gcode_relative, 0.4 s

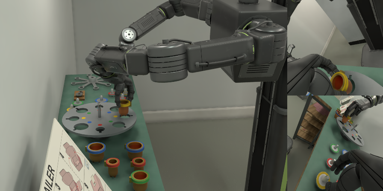R 424 -322 832, 0 0 -100, 34 94 0, 24, tips 13 21 104, 20 58 105, 5 58 105, -8 34 55, -17 33 50. L 453 2 894, 0 0 -100, 68 73 0, 37, tips 13 -11 104, 20 -61 106, 6 -61 105, -9 -36 47, -18 -35 43. Base. Camera 539 1175 1419, -12 -91 -39, -99 13 1

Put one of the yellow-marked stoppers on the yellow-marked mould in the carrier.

T1 G91 G1 X-0.7 Y1.1 Z-22.9 A0.0 B0.0 C0.0 S14.5
T1 M100 (thumb) 0.0 4.7 -0.1
T1 M100 (index) 0.0 -3.2 -0.1
T1 M100 (middle) 0.0 -4.7 0.0
T1 M100 (ring) 0.1 -0.1 1.3
T1 M100 (little) -0.7 -0.1 -0.6
T2 G91 G1 X-2.1 Y-2.4 Z-25.0 A0.0 B0.0 C0.0 S22.2
T2 M100 (thumb) -0.9 4.5 0.9
T2 M100 (index) -0.2 -2.0 1.0
T2 M100 (middle) 0.2 -1.1 0.7
